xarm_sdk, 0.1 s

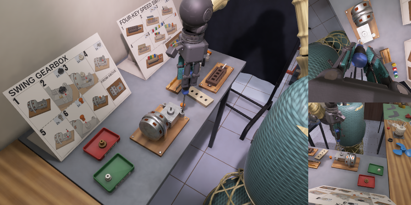R 462 78 248, 0 1 -100, 78 -62 -1, 31. Camera 190 639 761, 41 -56 -72, -81 -59 0
arm.set_servo_cartesian([462.5, 77.9, 247.6, -179.7, -0.2, 51.4])
arm.set_gripper_position(236)

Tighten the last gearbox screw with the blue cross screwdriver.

arm.set_servo_cartesian([462.1, 78.5, 245.5, -180.2, 0.3, 22.7])
arm.set_gripper_position(0)
